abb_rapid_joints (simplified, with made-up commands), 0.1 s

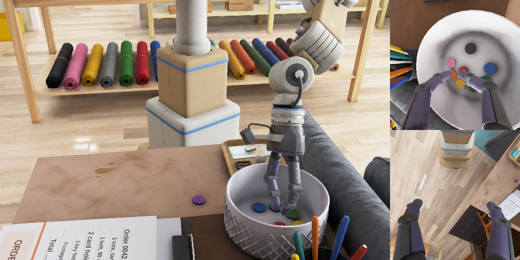R joints 125 -12 -99 74 -84 38 86, 347 2 438, 0 0 -100, 0 100 0, 126, tips 0 -74 146, 0 74 147. L joints -18 45 23 76 -41 -40 102, 279 670 67, 32 32 -89, -26 -87 -41, 14, tips 0 15 146, 0 -15 147. Torso joints 610. Camera 727 1023 538, -51 -70 -49, -81 59 0
T_ROB_R: MoveAbsJ [125.5,-12.1,-99.0,74.5,-83.7,37.5,85.8], v10, fine, tool0;
T_ROB_R: g_MoveTo 126.1;
T_ROB_R: Set_thumb [0.0,-74.4,146.1];
T_ROB_R: Set_index [0.0,73.6,146.7];
T_ROB_L: MoveAbsJ [-17.8,44.8,23.3,76.4,-40.5,-39.6,101.6], v10, fine, tool0;
T_ROB_L: g_MoveTo 13.6;
T_ROB_L: Set_thumb [0.0,15.4,146.0];
T_ROB_L: Set_index [0.0,-14.8,146.9];
Set_torso [609.8];

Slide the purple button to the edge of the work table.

T_ROB_R: MoveAbsJ [125.2,-12.0,-99.0,74.7,-83.6,37.3,86.0], v20, fine, tool0;
T_ROB_L: MoveAbsJ [-20.7,46.0,30.6,85.3,-50.8,-43.5,111.4], v400, fine, tool0;
T_ROB_L: g_MoveTo 14.1;
T_ROB_L: Set_thumb [0.0,15.8,146.1];
T_ROB_L: Set_index [0.0,-15.0,147.0];
Set_torso [611.2];
